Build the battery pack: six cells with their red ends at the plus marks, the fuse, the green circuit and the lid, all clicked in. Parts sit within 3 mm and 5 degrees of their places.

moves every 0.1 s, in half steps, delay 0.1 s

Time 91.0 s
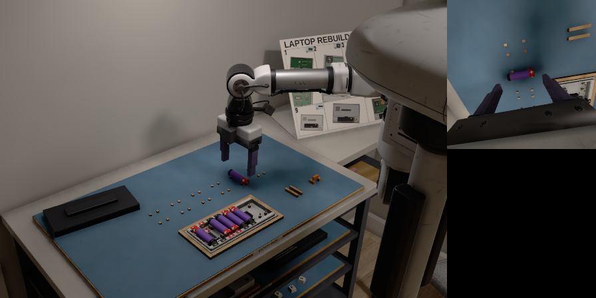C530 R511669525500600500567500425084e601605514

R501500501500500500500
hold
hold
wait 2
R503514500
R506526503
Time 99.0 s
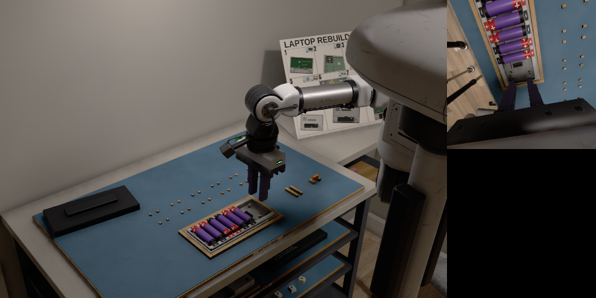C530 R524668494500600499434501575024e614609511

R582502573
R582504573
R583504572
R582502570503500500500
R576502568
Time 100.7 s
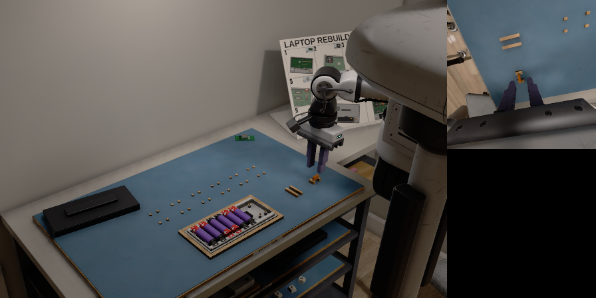C530 R561671525500600500434500575024e645609490

R500526497
R500518500
R500512500
hold
hold
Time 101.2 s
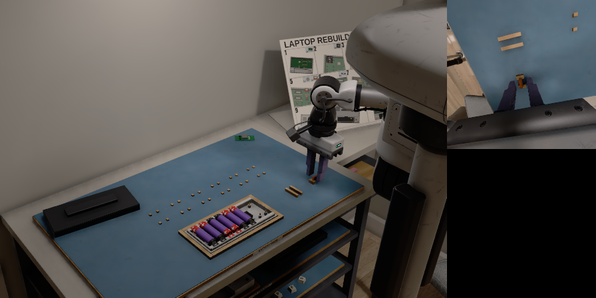C530 R561676525500600500434500575024e645613490

R500500500500500500476
hold
hold
hold
hold
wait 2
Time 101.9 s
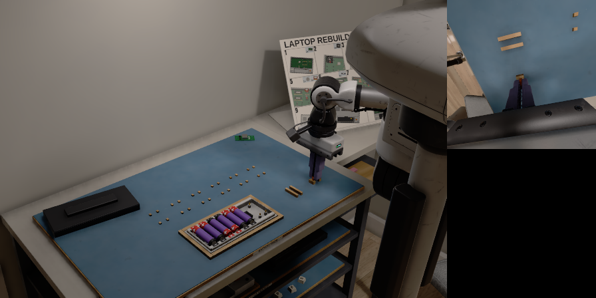C530 R561676525500600500434500575004e645613490

hold
R500482500
R497464497500502500500
R478456480500522500500
R453460459500546500500
R434480445500566500500
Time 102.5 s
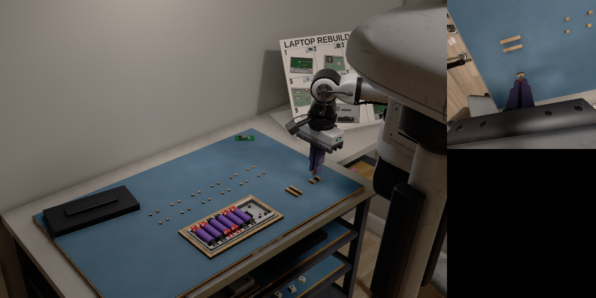C530 R559670523500600500439499579004e644610490

R422500437499578501500
R418510430499582501500
R418512430499584501500
R417512431499584501500
R417510431500584503500e417512549
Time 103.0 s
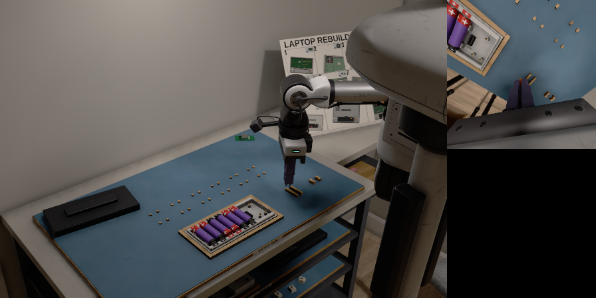C530 R539669506501600500504500600004e630607502

R419510431500584503500e413514544
R424510435499580501500e410506539
R440508450499562501500e428502528
R460504466499542501500
R481502482499522501500
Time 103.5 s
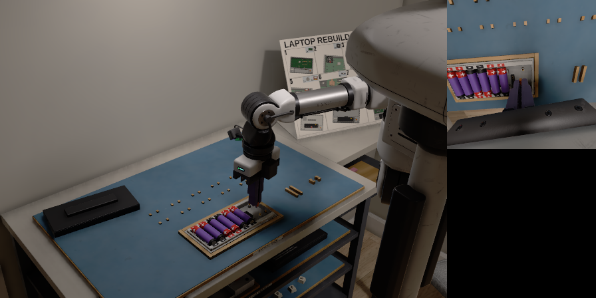C530 R519672489500600500568499574004e606609513

R494502495
R499500501500502500500
hold
hold
hold
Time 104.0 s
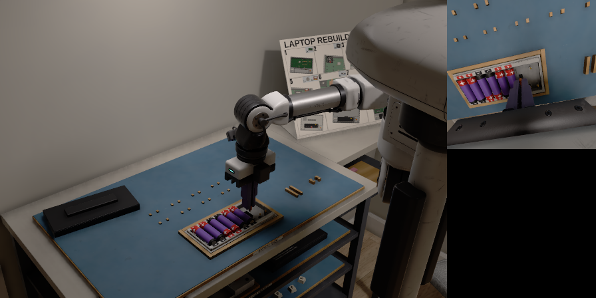C530 R517672487500600500575500566004e603609514

hold
R500502500
R499504499
R499506499
R500508500
R501510499
R501512499
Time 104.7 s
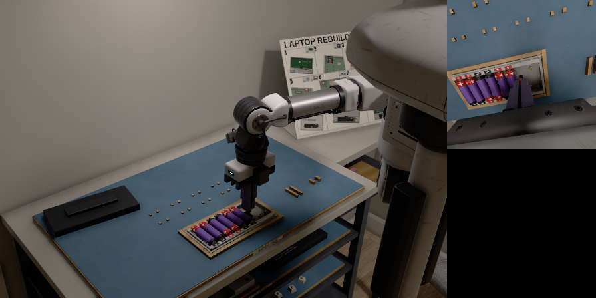C530 R517673487500600500575500566004e603610514

R499514501
R499516501
R499516501
hold
hold
R499520501
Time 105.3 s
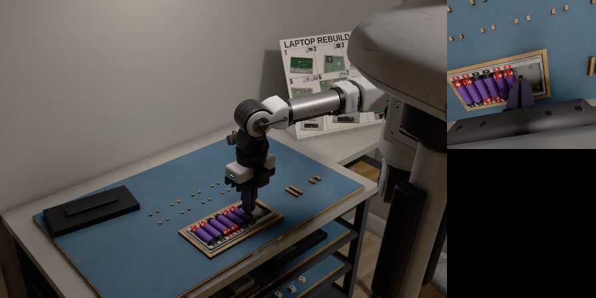C530 R517674487500600500575500566004e603610514

R499524501
R499528501500502500500
R499526501
R499528501
hold
